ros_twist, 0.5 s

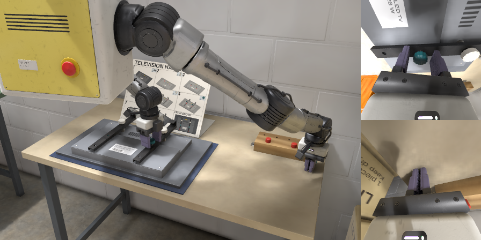R 362 -699 814, 0 0 -100, 36 93 0, 4. L 293 -113 891, 0 0 -100, 91 -42 0, 48. Base. Camera -749 -486 1531, 87 22 -45, 24 -97 -1

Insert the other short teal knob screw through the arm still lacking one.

right_twist: {linear: {x: 0.000, y: 0.001, z: 0.071}, angular: {x: 0.00, y: 0.00, z: 0.00}}
right_gripper: {position: 0.000}
left_twist: {linear: {x: 0.000, y: 0.001, z: 0.065}, angular: {x: 0.00, y: 0.00, z: 0.02}}
left_gripper: {position: 0.048}
cmd_vel: {linear: {x: 0.000, y: 0.000}, angular: {z: 0.000}}
